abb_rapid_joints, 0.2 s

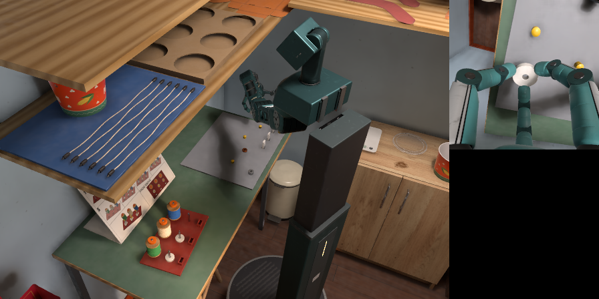R joints 28 52 47 -32 -74 -126, 581 -335 983, 0 0 -100, -17 99 0, 29, tips 0 -21 152, 21 12 152, -20 12 152. Torso joints 751. Base. Camera -610 916 2223, 56 -50 -66, -66 -75 1
MoveAbsJ [28.5,52.3,47.4,-31.6,-74.5,-126.5], vmax, fine, tool0;
g_MoveTo 29.5;
Set_thumb [0.0,-21.2,152.0];
Set_index [21.0,12.1,151.7];
Set_middle [-20.4,11.8,151.9];
Set_torso [751.3];
Set_base [0.0,0.0,0.0];

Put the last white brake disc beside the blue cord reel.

MoveAbsJ [28.5,52.3,46.3,-31.8,-73.5,-125.9], vmax, fine, tool0;
g_MoveTo 14.5;
Set_thumb [0.0,-14.2,149.4];
Set_index [12.8,7.6,148.4];
Set_middle [-10.4,6.4,147.6];
Set_torso [778.4];
